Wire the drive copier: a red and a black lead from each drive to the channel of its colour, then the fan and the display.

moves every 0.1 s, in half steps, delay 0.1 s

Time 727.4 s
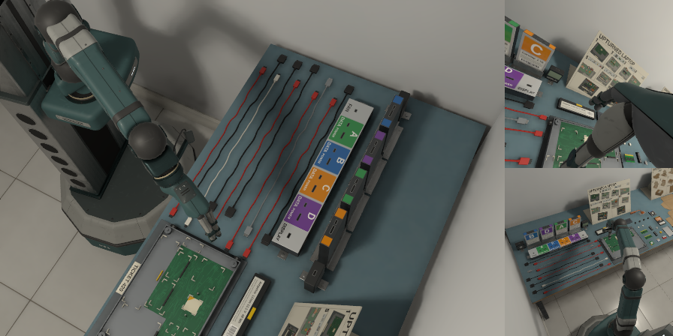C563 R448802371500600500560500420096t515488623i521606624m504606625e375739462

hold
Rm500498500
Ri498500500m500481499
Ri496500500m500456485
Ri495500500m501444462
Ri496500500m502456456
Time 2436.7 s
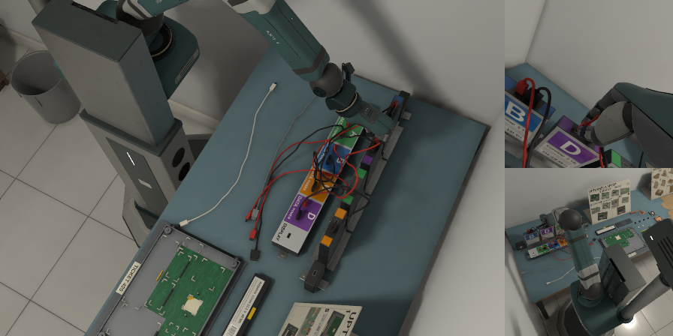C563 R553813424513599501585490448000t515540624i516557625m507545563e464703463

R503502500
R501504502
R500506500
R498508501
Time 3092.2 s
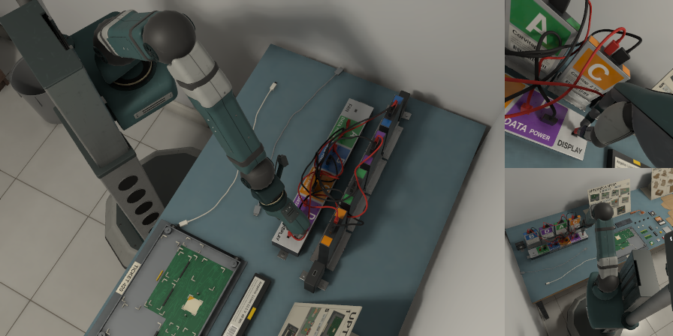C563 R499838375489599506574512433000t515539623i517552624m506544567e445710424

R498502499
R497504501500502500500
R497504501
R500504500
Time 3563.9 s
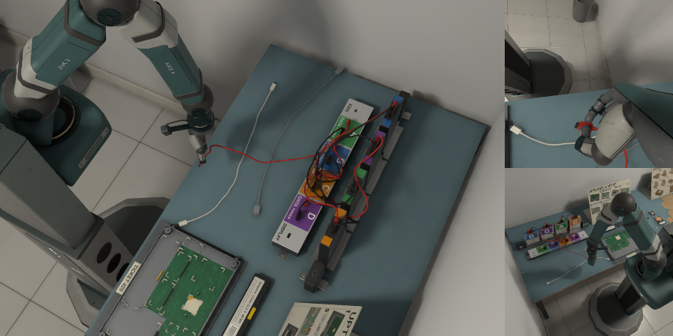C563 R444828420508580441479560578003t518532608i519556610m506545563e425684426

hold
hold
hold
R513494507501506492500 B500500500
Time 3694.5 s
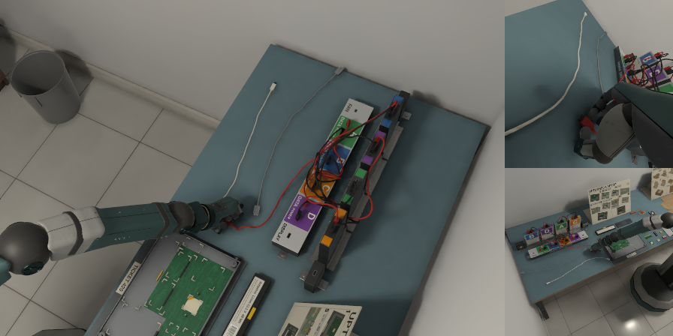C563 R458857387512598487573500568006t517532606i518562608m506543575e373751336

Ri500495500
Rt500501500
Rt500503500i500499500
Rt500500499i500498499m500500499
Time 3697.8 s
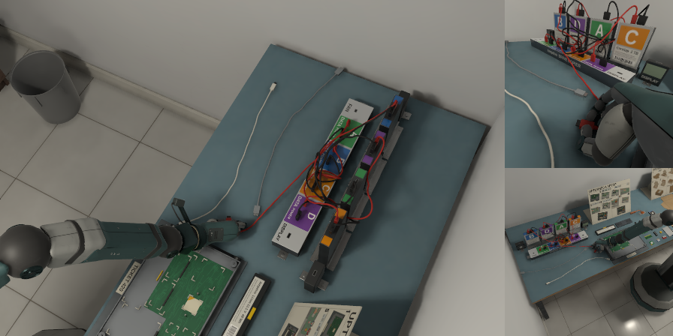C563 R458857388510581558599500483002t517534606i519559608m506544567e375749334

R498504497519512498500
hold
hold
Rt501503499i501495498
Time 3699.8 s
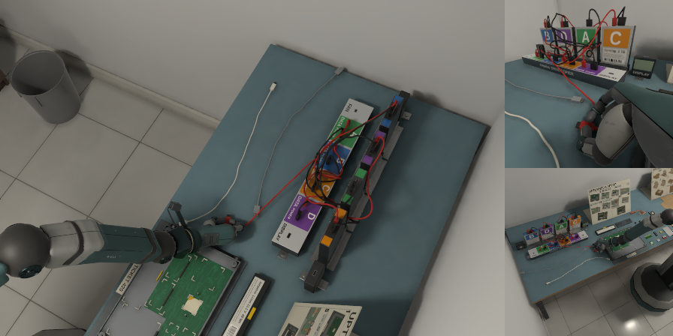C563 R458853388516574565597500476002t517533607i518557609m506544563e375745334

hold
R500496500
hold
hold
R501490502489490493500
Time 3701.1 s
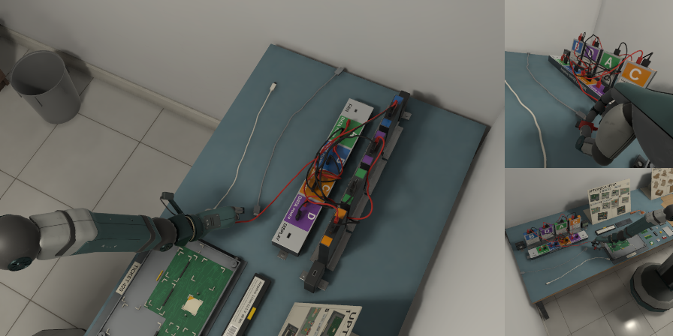C563 R459843389515590541597479510002t518533607i518557609m506544563e374735334

R503476508473476485500
R503476508474476487500
R502476506474478487500
R503476508476478486500
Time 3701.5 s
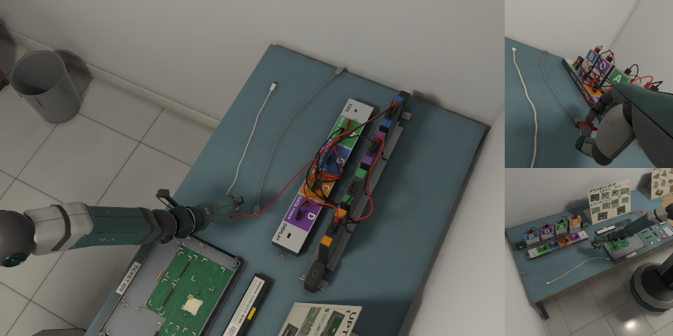C563 R460838390519595526591473531002t518533607i518557609m506544563e373731335

R503480508476476486500
R503480508475476484500
R503478508475476484500
R503480508476478486500
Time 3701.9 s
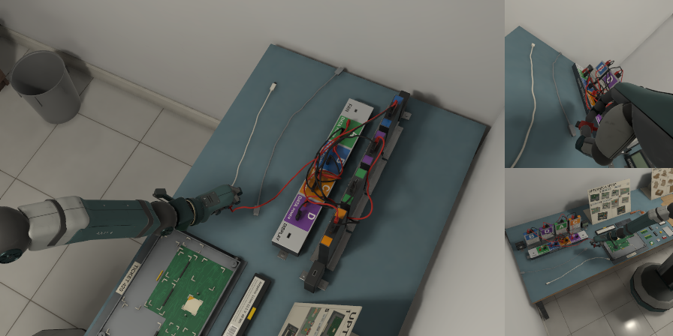C563 R461834391527596512581471551002t518533608i518557609m506544563e372729336

R502482506476478486500
R503482508476476486500
R503482508476476486500
R503482508475476484500
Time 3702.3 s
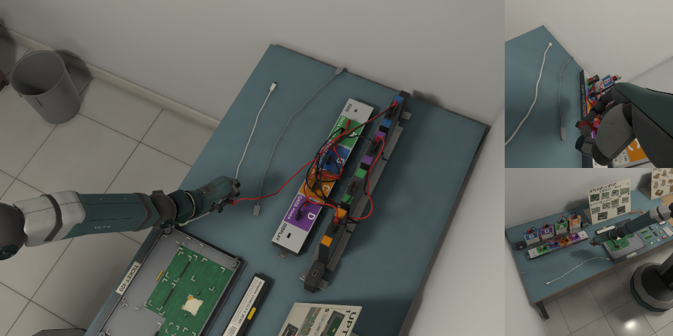C563 R463830392536593500568474569002t518533608i518557609m506544563e371727337

R502484506475476484500
R502486506476478486500
R502486509476478486500
R502486509475476484500
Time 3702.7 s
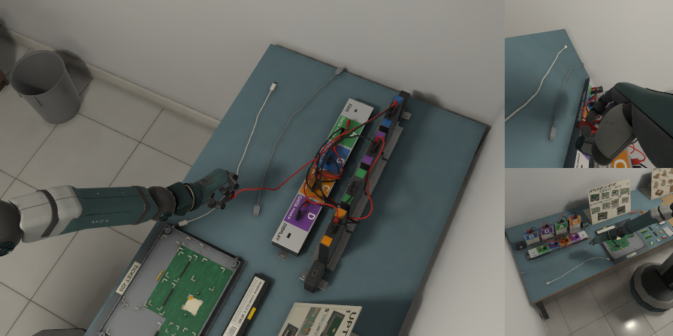C563 R464826393547588491552481583002t518533608i518557609m506544563e370725337

R502486506475476484500
R502486506476478486500
R503488508476478486500
R503488508475476484500
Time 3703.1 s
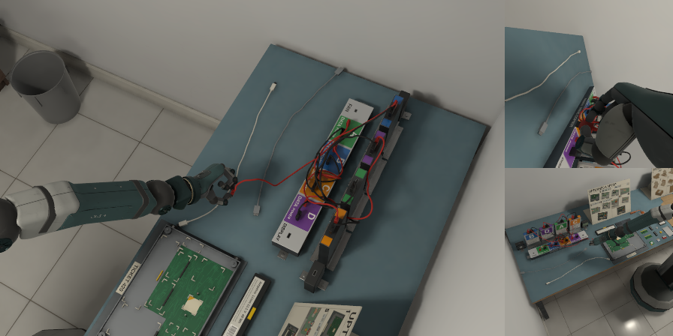C563 R465823394559579484535493593002t518533608i518557609m506544563e369724338

R502488506476476483500
R502488506476478483500
R502490506478478485500
R501492504485486491500
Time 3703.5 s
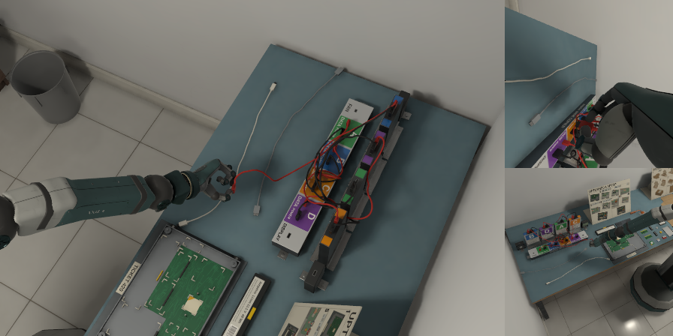C563 R466820396571568482518507598002t518533608i518557609m506544563e369723339

hold
hold
hold
B504500500
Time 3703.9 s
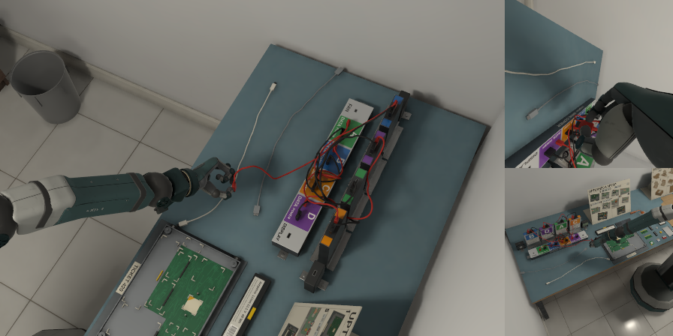C563 R466819396573566482515511598002t518533608i518557609m506544563e369723339

B514500500
B528500500
B542500500
B552500499
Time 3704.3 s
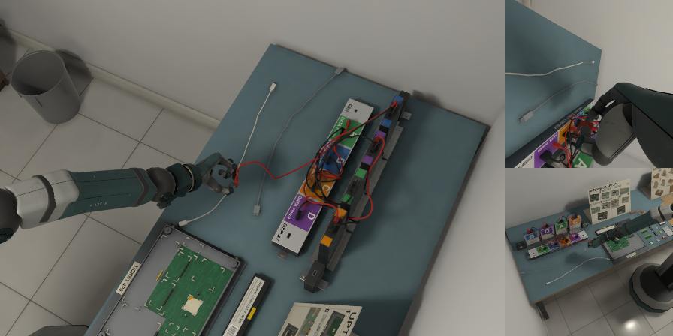C563 R469819403573566482515510598002t518533608i518557609m506544563e374723349

B559500499
Rt501514492m500501500 B560500499
B557500499
R500500500 B550500499
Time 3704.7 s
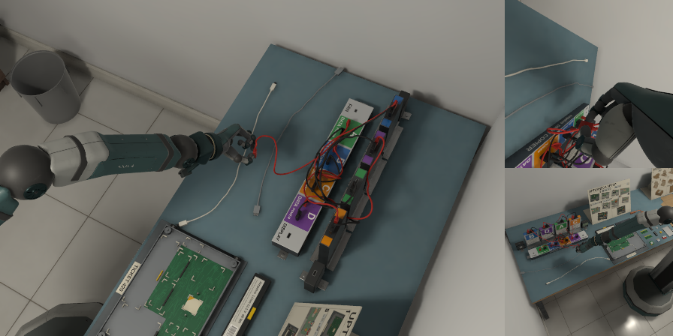C563 R482819425573566482515511598003t518533607i518557609m506545563e386723370

B540500500
B527500500
B512500500
hold
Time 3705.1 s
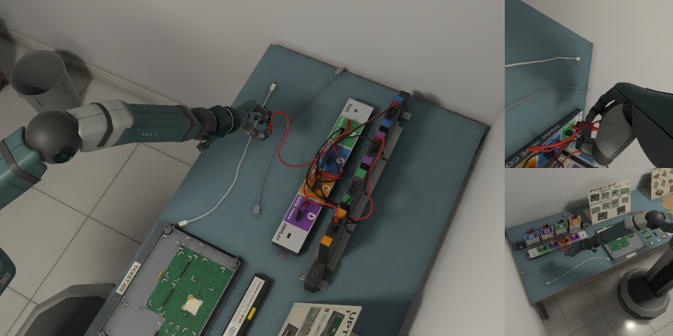C563 R490820438573566482515511598003t518533607i518557609m506545563e392723381

hold
hold
hold
hold
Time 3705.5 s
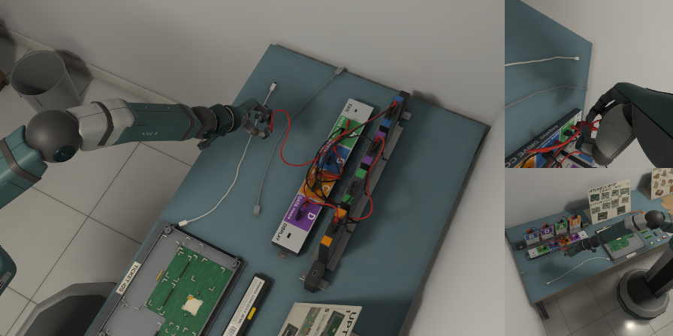C563 R489819438573566482515511598003t518533607i518557609m506545563e392723381

hold
hold
hold
R500508462504508499500
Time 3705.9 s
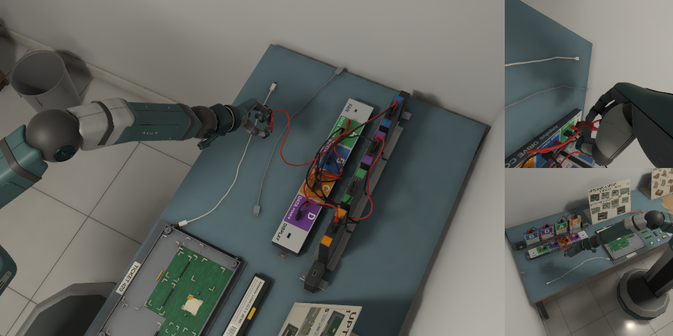C563 R489819438573566482515510598003t518533607i518557609m506545563e392723381

R498516420512516498500
R496516401513520497500
R490514403513518497500
R485512404510518497500
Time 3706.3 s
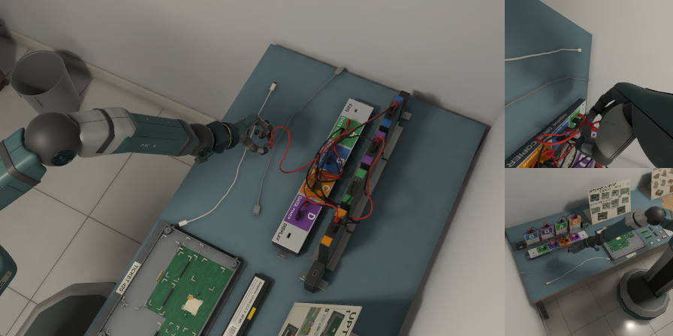C563 R488822422572566479526503597003t518533607i518557609m506545563e394718374

R481510402510518497500
R479508402513518497500
R475508405513518497500
R481508408510518497500
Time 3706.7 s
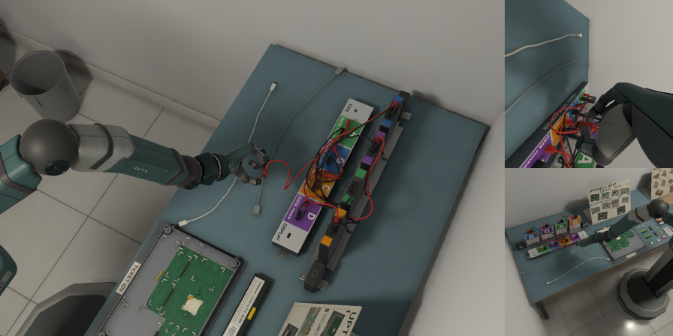C563 R483824402570567475539493592003t518533607i518557609m506545563e395713367

R487514416508516497500
R502520432506514498500
R517526451504510499500
R524526466500508500500
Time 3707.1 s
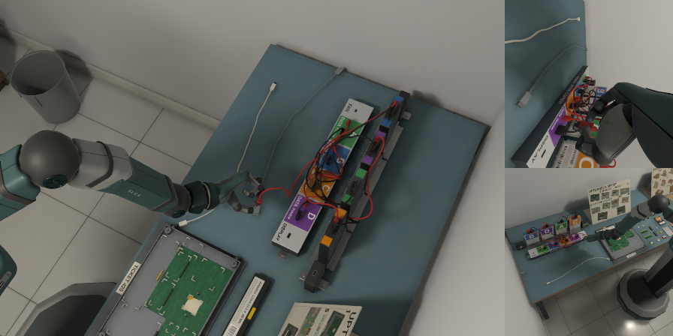C563 R482827386569567472548487587003t518533607i518557609m506545563e398715361

R520522477
R511512488
R505504496
hold
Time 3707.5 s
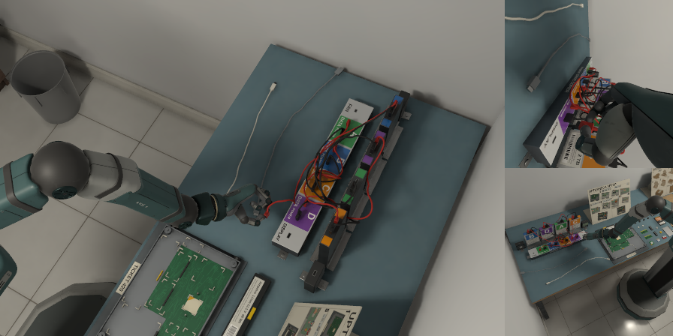C563 R485831382568567470551487585003t518533607i518557609m506545563e400718360

R500500500500500500500
R502500499498500501500
R517502492488496504500
R535508483477494510500
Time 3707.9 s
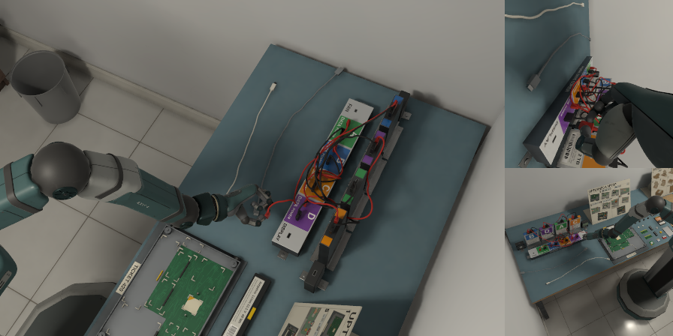C563 R487832381567567468550491586003t518533607i518557609m506545563e400718360

R548518477476492511500
R551526475479494509500
R541534478487498506500
R528540483
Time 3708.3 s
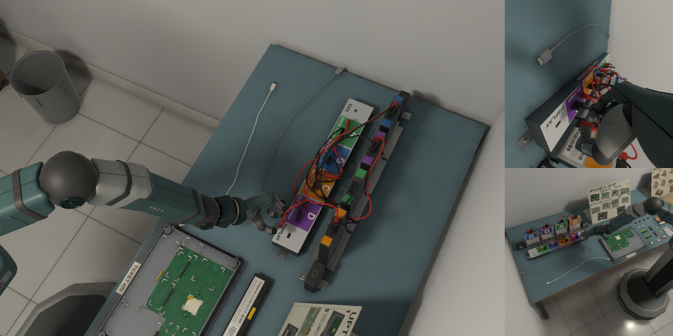C563 R496837376564566460547508588003t518533607i518557609m506545563e403725357

R515540490500502500500
R505534496
R500518500
R498506501
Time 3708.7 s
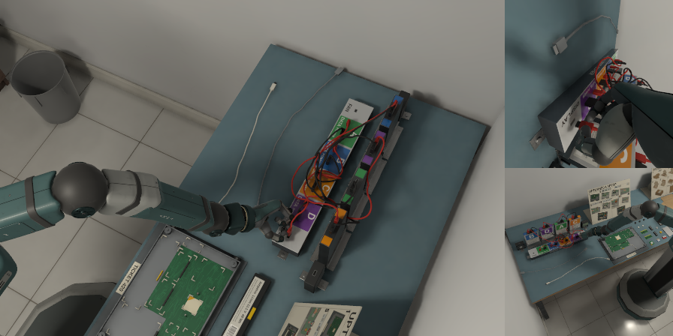C563 R498844375564566460547508588003t518533607i518557609m506545563e405732357

hold
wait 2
R500500500500500497500
R499502498
R499504498500500497500
